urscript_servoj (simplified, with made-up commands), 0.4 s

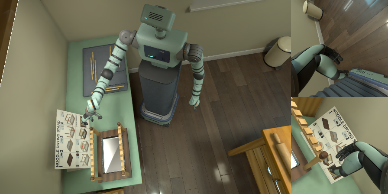R joints 56 24 -11 64 38 -111 87, 644 -301 1077, 1 0 -100, 75 -66 0, 28, tips 13 20 105, 18 59 105, 3 60 105. L joints -12 16 -10 46 38 -68 148, 40 354 555, 5 -40 -91, 79 -55 28, 30, tips 13 -18 104, 17 -61 105, 3 -60 105. Torso joints 370. Base. Camera 824 276 2300, -36 -20 -91, -36 93 -6
right: servoj([0.9701, 0.4140, -0.1900, 1.1250, 0.6671, -1.9359, 1.5215])
right: rq_move(167)
right: set_thumb([0.013, 0.020, 0.105])
right: set_index([0.018, 0.059, 0.105])
right: set_middle([0.003, 0.060, 0.105])
left: servoj([-0.2114, 0.2853, -0.1671, 0.8038, 0.6631, -1.1913, 2.5883])
left: rq_move(160)
left: set_thumb([0.013, -0.018, 0.104])
left: set_index([0.017, -0.061, 0.105])
left: set_middle([0.003, -0.060, 0.105])
set_torso([0.370])
set_base([0.000, 0.000, 0.0000])

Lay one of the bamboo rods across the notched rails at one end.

right: servoj([0.6482, 0.4514, -0.0125, 1.6223, 0.7866, -2.2617, 1.6257])
right: rq_move(162)
right: set_thumb([0.013, 0.019, 0.105])
right: set_index([0.018, 0.060, 0.106])
right: set_middle([0.003, 0.061, 0.105])
left: servoj([-0.2126, 0.2857, -0.1664, 0.8078, 0.6638, -1.1953, 2.5898])
left: rq_move(161)
set_base([0.000, 0.000, 0.0001])
